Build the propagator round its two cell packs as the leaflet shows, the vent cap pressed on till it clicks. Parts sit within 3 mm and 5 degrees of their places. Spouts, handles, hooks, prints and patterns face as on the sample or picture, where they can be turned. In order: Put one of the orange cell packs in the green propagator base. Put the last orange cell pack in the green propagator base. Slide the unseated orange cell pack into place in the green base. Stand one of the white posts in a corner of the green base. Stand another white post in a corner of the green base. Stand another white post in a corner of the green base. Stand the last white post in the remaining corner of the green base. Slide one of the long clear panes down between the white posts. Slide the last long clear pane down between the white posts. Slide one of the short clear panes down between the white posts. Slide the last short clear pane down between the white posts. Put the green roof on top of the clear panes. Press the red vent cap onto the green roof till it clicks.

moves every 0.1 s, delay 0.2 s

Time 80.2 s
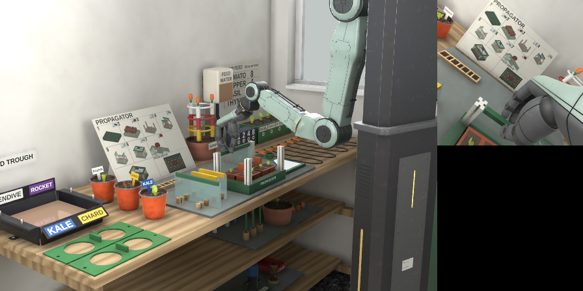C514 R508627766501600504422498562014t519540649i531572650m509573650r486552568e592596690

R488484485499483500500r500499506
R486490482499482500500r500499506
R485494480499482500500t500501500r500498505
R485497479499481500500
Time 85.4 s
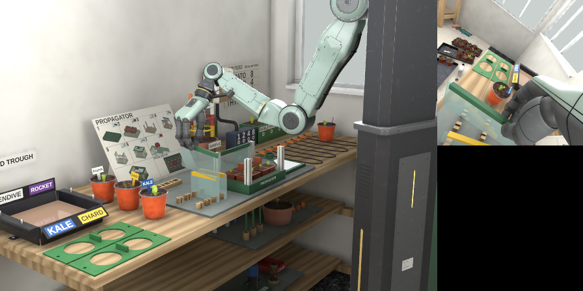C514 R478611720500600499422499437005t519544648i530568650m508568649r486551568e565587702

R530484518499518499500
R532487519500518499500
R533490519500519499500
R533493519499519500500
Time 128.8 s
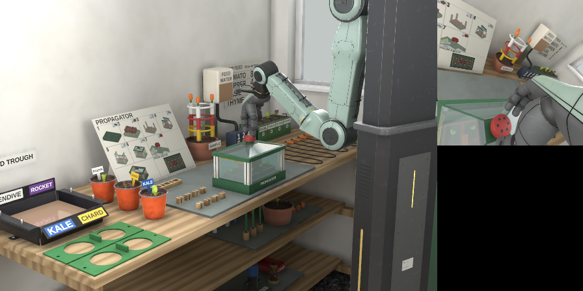C514 R530608764498600500479500598054t519519648i531592650m508592650r487549573e595597686

R515483490t500495500i500505500m500505500
R509495494t500492500i500508500m500509500
Rt500491500i500509500m500509500r500500501
hold
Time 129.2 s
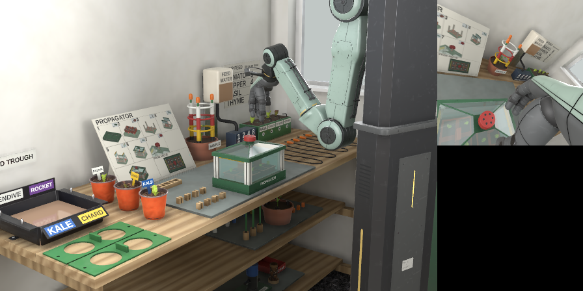C514 R537595759498600500479500598057t519518648i531594649m508594650r487548579e595596687

hold
hold
hold
hold
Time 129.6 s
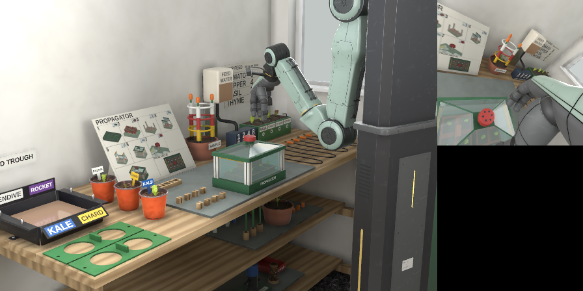C514 R538595759498600499479500598074t519510648i531603650m508603650r487548580e595596686

hold
hold
hold
hold
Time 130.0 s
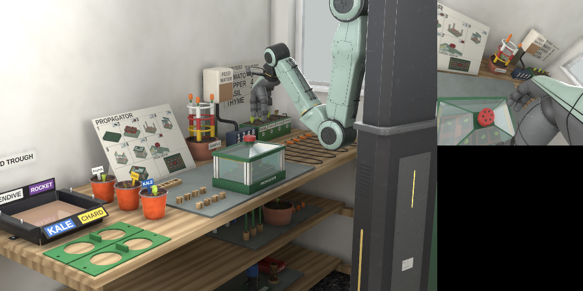C514 R538595759498600499479500598074t519510648i531603649m508603650r487548580e595596686

hold
hold
hold
hold
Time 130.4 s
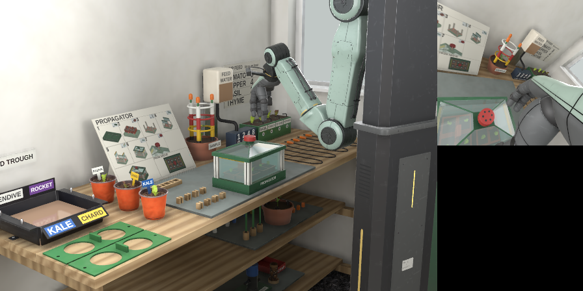C514 R538595759498600499479500598074t519510648i531603649m508603650r487548580e595596686

done
